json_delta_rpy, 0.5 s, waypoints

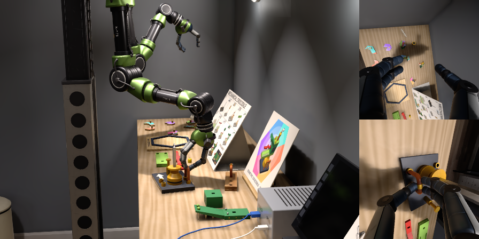R 310 -435 80, -49 -10 -86, -85 -15 50, 6, tips 0 -12 145, 12 12 147, -12 12 147. L 422 458 445, 33 23 -91, 93 -26 27, 63, tips 0 41 145, 12 -40 146, -12 -40 146. Base. Camera 133 -2126 650, 8 97 -23, 100 -9 -1

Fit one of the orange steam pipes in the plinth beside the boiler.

{"right": {"position": {"x": -0.1, "y": -0.2, "z": -6.7}, "rotation": {"roll": 0.0, "pitch": -0.1, "yaw": 0.0}, "grip": 0.00, "thumb": {"thumb_x": 0.0, "thumb_y": 12.9, "thumb_z": -5.6}, "index": {"index_x": 0.0, "index_y": -11.0, "index_z": -4.7}, "middle": {"middle_x": 0.0, "middle_y": -11.1, "middle_z": -4.2}}, "left": {"position": {"x": 0.2, "y": -0.1, "z": 0.0}, "grip": 0.51, "thumb": {"thumb_x": 0.0, "thumb_y": 0.2, "thumb_z": 0.0}, "index": {"index_x": 0.0, "index_y": -0.3, "index_z": 0.0}, "middle": {"middle_x": 0.0, "middle_y": -1.0, "middle_z": 0.0}}}
